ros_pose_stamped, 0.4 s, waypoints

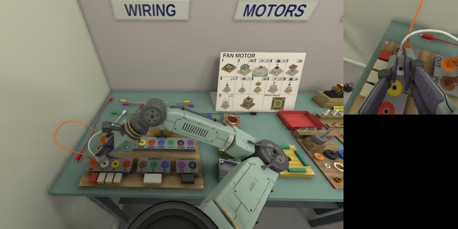R 472 241 82, -24 74 -63, 95 31 0, 10. Base. Camera 238 2 504, 73 2 -69, 2 -100 0
pose: {position: {x: 0.4724, y: 0.2409, z: 0.0816}, orientation: {x: -0.529, y: -0.732, z: -0.252, w: 0.346}}
gripper: {position: 0.0101}
base: {forward: 0.0000, left: 0.0000, turn_left: 0.000}

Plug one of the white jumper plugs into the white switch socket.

pose: {position: {x: 0.4733, y: 0.2395, z: 0.0686}, orientation: {x: -0.530, y: -0.732, z: -0.253, w: 0.346}}
gripper: {position: 0.0003}
base: {forward: 0.0000, left: 0.0001, turn_left: 0.000}
